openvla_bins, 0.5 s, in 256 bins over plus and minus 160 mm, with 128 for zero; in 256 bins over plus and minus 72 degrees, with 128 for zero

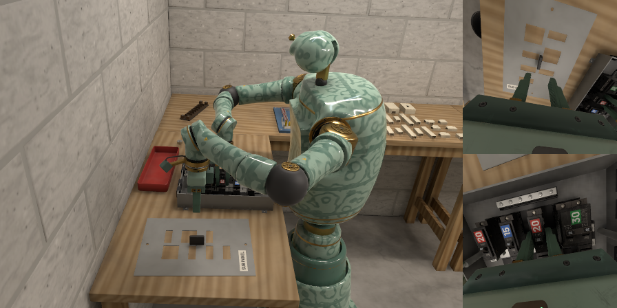R -33 101 1408, -3 96 27, -100 -3 -2, 23. L -98 141 1107, -5 88 47, -5 -47 88, 36. Base. Camera 1661, 4 -88 -47

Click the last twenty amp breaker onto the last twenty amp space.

128 137 132 128 128 128 31 128 128 128 128 128 128 84 128 128 128
